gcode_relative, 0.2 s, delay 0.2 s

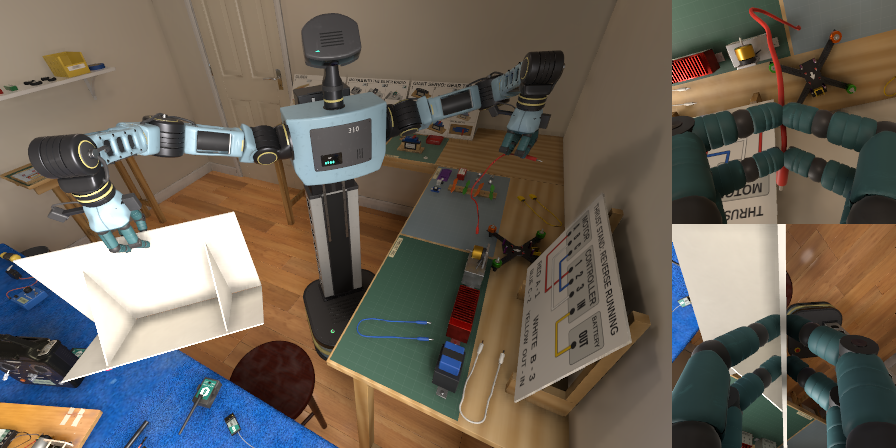R 405 -549 391, -17 0 -99, -99 0 17, 0, tips 19 -6 130, 19 6 130, -19 6 130, -19 -6 130. L 405 390 383, 1 1 -100, -51 86 0, 0, tips 19 5 110, 19 -7 110, -19 -7 110, -19 7 110. Base. Camera 1009 -254 800, -76 18 -62, 29 96 -8

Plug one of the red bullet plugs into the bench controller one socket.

T1 G91 G1 X-0.4 Y0.0 Z0.1
T2 G91 G1 X-9.7 Y-25.7 Z-31.5 A0.1 B0.0 C1.4 S0.0
T2 M100 (index) 0.0 1.4 -0.9
T2 M100 (middle) 0.0 1.2 -0.4
T2 M100 (ring) 0.0 -1.3 -0.5
